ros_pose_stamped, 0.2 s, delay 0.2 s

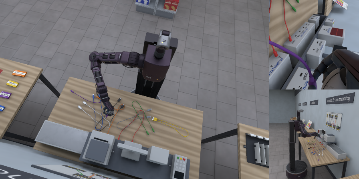R 443 -269 1034, 80 -14 -59, 18 98 0, 3, tips 13 27 91, 16 46 92, 5 37 53, -9 36 47, -18 35 42. Base. Camera 739 -66 2210, -43 -4 -90, -22 97 6
pose: {position: {x: 0.4435, y: -0.2692, z: 1.0336}, orientation: {x: 0.080, y: 0.888, z: -0.040, w: 0.452}}
gripper: {position: 0.0026}
thumb: {thumb_x: 0.0126, thumb_y: 0.0266, thumb_z: 0.0913}
index: {index_x: 0.0159, index_y: 0.0461, index_z: 0.0922}
middle: {middle_x: 0.0052, middle_y: 0.0374, middle_z: 0.0529}
ring: {ring_x: -0.0086, ring_y: 0.0357, ring_z: 0.0470}
little: {little_x: -0.0183, little_y: 0.0352, little_z: 0.0424}
base: {forward: 0.0000, left: 0.0000, turn_left: 0.000}

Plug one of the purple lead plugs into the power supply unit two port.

pose: {position: {x: 0.4703, y: -0.2262, z: 0.9276}, orientation: {x: 0.030, y: 0.915, z: -0.013, w: 0.402}}
gripper: {position: 0.0000}
thumb: {thumb_x: 0.0181, thumb_y: 0.0512, thumb_z: 0.0734}
index: {index_x: 0.0211, index_y: 0.0239, index_z: 0.0721}
middle: {middle_x: 0.0052, middle_y: 0.0375, middle_z: 0.0528}
ring: {ring_x: -0.0087, ring_y: 0.0358, ring_z: 0.0468}
little: {little_x: -0.0180, little_y: 0.0352, little_z: 0.0424}
base: {forward: 0.0001, left: -0.0001, turn_left: 0.000}
